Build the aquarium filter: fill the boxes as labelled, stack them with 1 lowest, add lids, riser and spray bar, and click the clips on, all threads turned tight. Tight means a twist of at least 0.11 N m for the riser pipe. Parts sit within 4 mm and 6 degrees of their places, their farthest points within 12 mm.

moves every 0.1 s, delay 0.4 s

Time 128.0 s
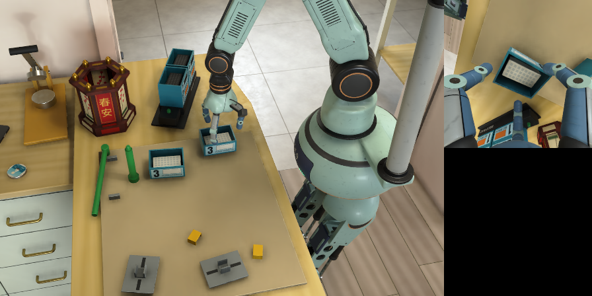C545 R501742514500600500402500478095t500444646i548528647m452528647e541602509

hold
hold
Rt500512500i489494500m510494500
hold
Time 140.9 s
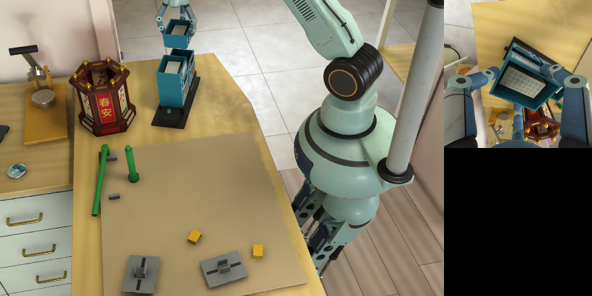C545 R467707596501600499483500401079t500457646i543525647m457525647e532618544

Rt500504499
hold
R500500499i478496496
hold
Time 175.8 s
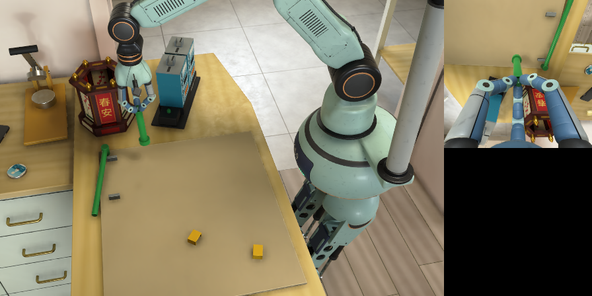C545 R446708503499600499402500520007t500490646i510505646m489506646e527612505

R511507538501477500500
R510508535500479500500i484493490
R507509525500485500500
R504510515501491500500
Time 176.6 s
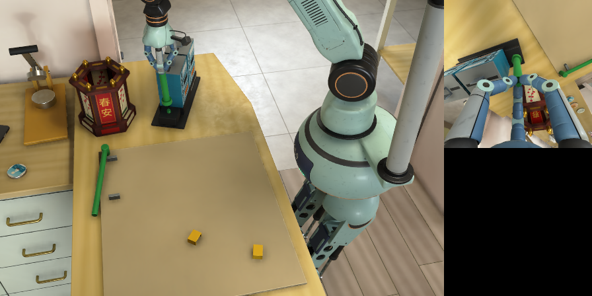C545 R458707543499600499417499444007t500490646i510506646m489506646e533608520

hold
hold
hold
R502504500499500501500
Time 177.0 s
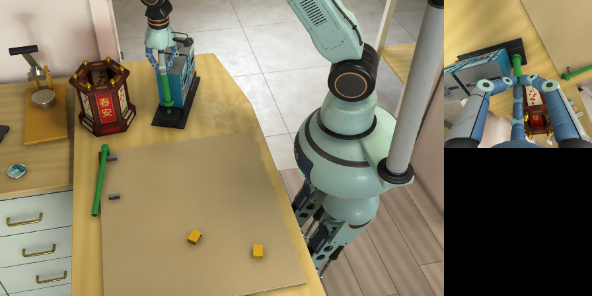C545 R458710544500600500419500442007t500490646i510506646m489506646e533609521

R504509501498500503500
R504510501498500504500
R504509501499500504500
R502508500499500503500
R501506499t500510495m516491490
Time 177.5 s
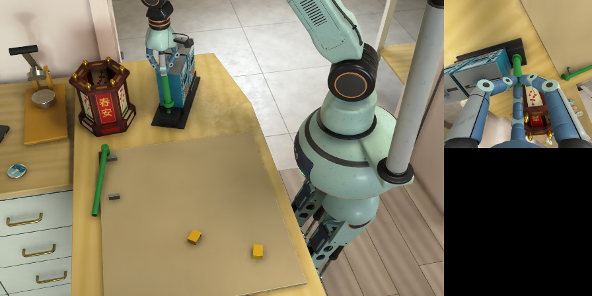C545 R459711544498600499419498442007t500490646i510506646m489506646e533609521

R500505500
R500504500
R500503500
R500504500500500499500
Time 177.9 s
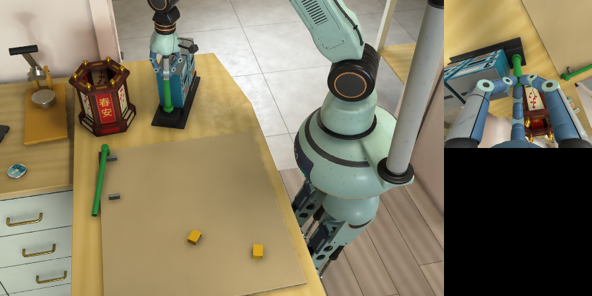C545 R460715545493600497419493442007t500490646i510506646m489506646e534608522

R498504500501500496500
R497504499503500493500
hold
hold
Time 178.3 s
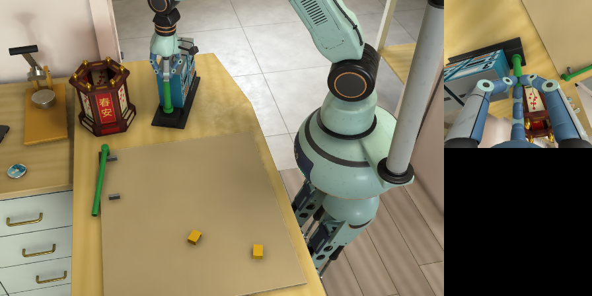C545 R460716545493600497419493442007t500490646i510506646m489506646e534608522

hold
R501501501
R500499501
R500496500500500499500
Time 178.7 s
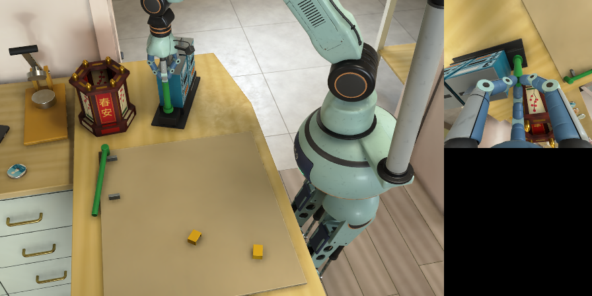C545 R459716544499600500419499442007t500490646i510506646m489506646e531610522

R500494500
R500495500
R500497500
hold
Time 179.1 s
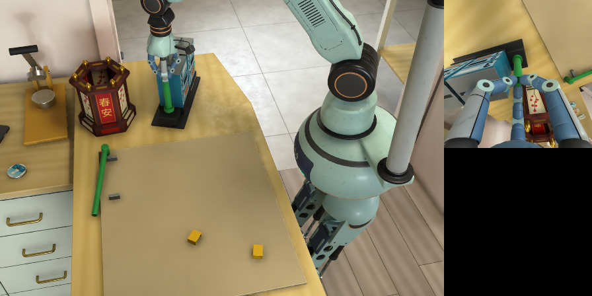C545 R459716545499600500419499442007t500490646i510506646m489506646e531610522

hold
hold
hold
hold
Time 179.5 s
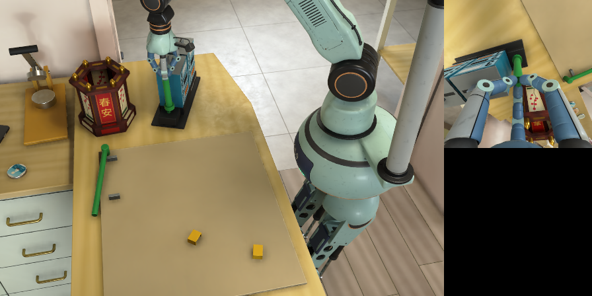C545 R459714544500600500419499442007t500490646i510506646m489506646e532610521

R501501501500500502500
R502503502499500504500
R502504501
R500504500
R500505499i484493491m517492490
R500505500
R500503500500500501500
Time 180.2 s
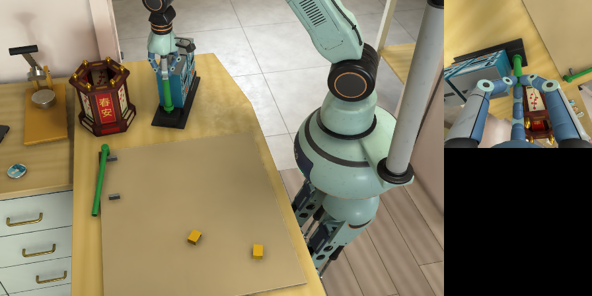C545 R460714545497600499419497442007t500490646i510506646m489506646e533609522

R500502500500500500500
R499501500501500497500
R497501500502500495500
hold
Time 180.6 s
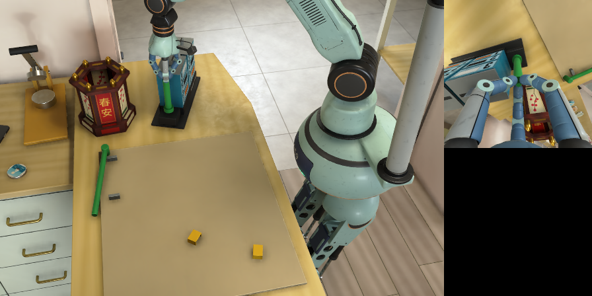C545 R460716545496600499419496442007t500490646i510506646m489507646e532609522

hold
hold
R499501500500511500500t500516490i477490484m523488483
R499501500500532500500t500518489i475489482m525487481
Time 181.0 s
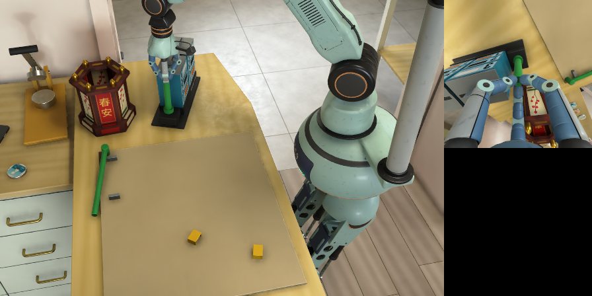C545 R460717545500600500419500442007t500490646i511506646m490506646e531611522

R499501500500546500500t500519489i474489482m525486481
R499500500501551500500i473490481
R499500501501551500500
R499501501501552500500m524485480
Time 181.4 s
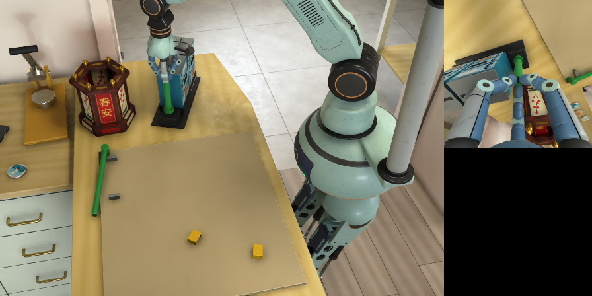C545 R460717545500600500415500447007t500490646i511505646m490507646e530611522

R499501501500552500500
R499501501500552500500
R499501501501551500500
R499500501501551500500
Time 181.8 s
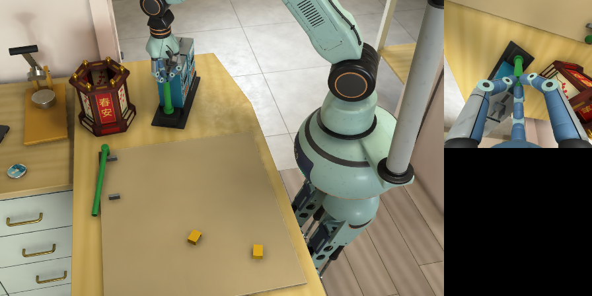C545 R460717545500600500401500517007t500490646i511505646m490507646e530611522

R499500501501553500500
R499501501500552500500
R499501501500551500500
R500501501500552500500
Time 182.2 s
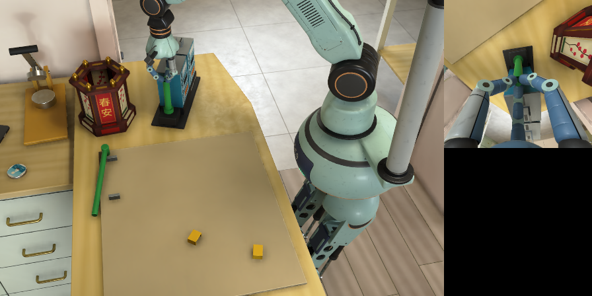C545 R459717545500600500441500580007t500490646i511505646m490506646e530611522

R500501501501551500500
R500500501501551500500
R500500501500552500500
R500501501500552500500t500518489i473491481m524484480
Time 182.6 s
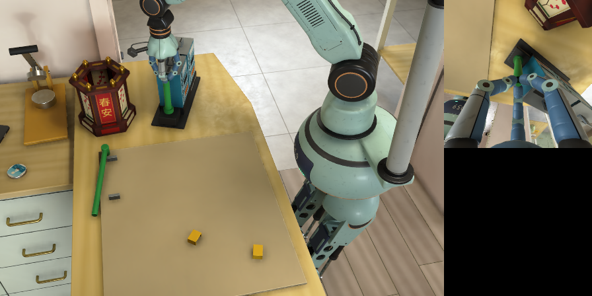C545 R459717545500600500515500599007t500490646i511505646m490506646e530611522

R500501501501552500500
R500501500501551501500
R500500500501539501500
R500500500500519500500
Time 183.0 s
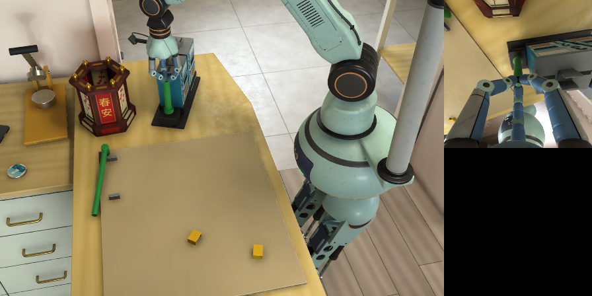C545 R459717545501600500580499560007t500490646i511505646m490507646e530611522

hold
hold
Rt500513492i480492487m520488486
R500500500500498501500t500505498i493497496m507496496
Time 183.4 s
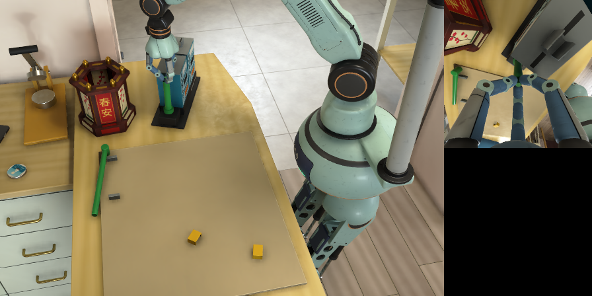C545 R459717545500600500600500494007t500490646i510506646m489506646e530611522

R500500500500493501500t500499500i501500500m499501500
R500500500500487500500t500497500i503501500m497502500
R500501500500471500500t500497500i503501500
R500501500500455500500i502501500
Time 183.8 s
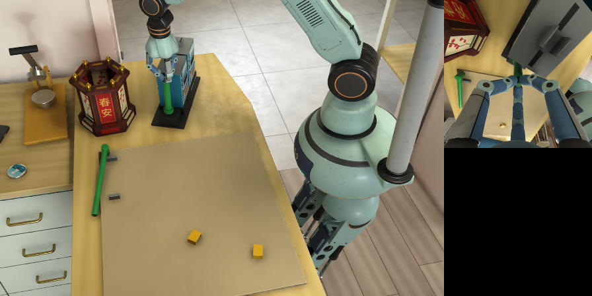C545 R459717545501600500599499490007t500490646i510506646m489506646e530611522

R500500500500448500500t500498500
R500499500499447500500
R500500500499446500500
R500500500499446500500t500498500
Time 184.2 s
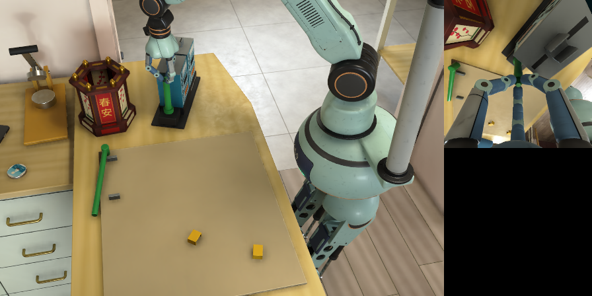C545 R459717545500600500599500514012t500487646i512507646m487508646e530611522

R500500500500447500500
R500500500500446500500i501501500
R500500500499446500500
R500500500499446499500
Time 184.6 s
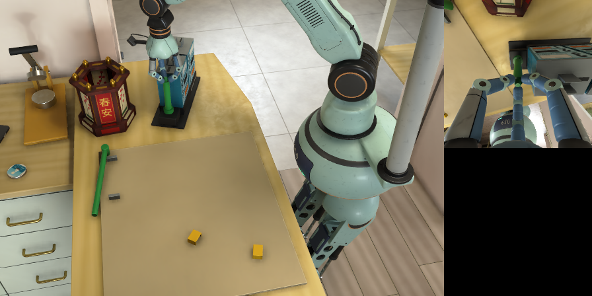C545 R459717545500600500558500581015t500486646i513508646m486508646e530611522

R500500500500447500500
R500500500499447500500
R501500500499446500500
R500500500499446500500
